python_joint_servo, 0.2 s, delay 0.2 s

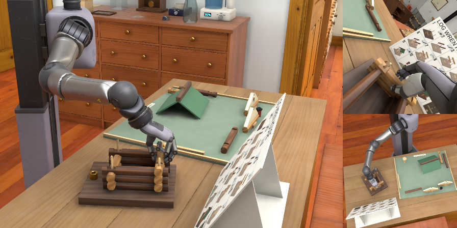R joints 150 105 47 61 -87 -69 -39, 358 -636 94, -3 2 -100, 100 -7 -3, 16, tips 13 25 104, 20 53 105, 5 53 105, -9 36 47. Torso joints 732. Base. Camera 325 -1662 643, 5 92 -38, 100 -5 2
arm.servo_j([2.613, 1.837, 0.818, 1.061, -1.522, -1.201, -0.678])
arm.gripper.move(0.016)
arm.move_thumb(0.013, 0.025, 0.104)
arm.move_index(0.020, 0.053, 0.105)
arm.move_middle(0.005, 0.053, 0.105)
arm.move_ring(-0.009, 0.036, 0.047)
torso.move(0.732)
base.move(0.000, 0.000, 0.000)

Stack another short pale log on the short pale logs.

arm.gripper.move(0.025)
arm.move_thumb(0.013, 0.021, 0.105)
arm.move_index(0.020, 0.059, 0.105)
arm.move_middle(0.005, 0.059, 0.106)
